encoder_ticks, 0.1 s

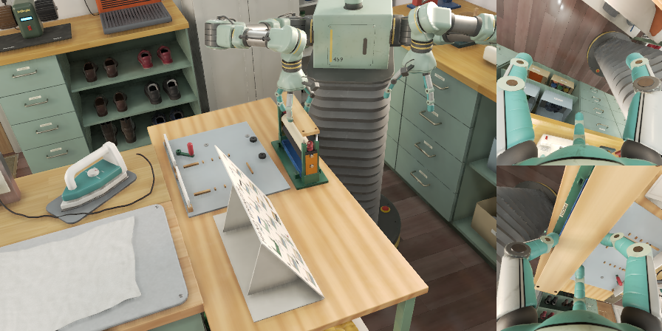R joints 110 38 -93 110 -110 113 -82, 448 -158 1109, 0 0 -100, 46 -89 0, 69, tips 0 -42 147, 36 23 147, -36 22 147. L joints 109 47 -81 117 -115 130 -62, 400 211 1154, 0 0 -100, 0 -100 0, 142, tips 0 82 147, 71 -41 147, -71 -41 147. Torso joints 399. Base. Camera 1751 65 1875, -77 -23 -59, -23 97 -9
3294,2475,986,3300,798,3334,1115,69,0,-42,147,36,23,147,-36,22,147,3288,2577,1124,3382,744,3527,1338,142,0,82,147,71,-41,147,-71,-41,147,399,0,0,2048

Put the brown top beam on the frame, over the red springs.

3280,2481,985,3307,795,3321,1115,54,0,-26,143,30,11,145,-31,11,145,3288,2577,1124,3382,744,3527,1338,142,0,82,147,71,-41,147,-71,-41,147,399,0,0,2048
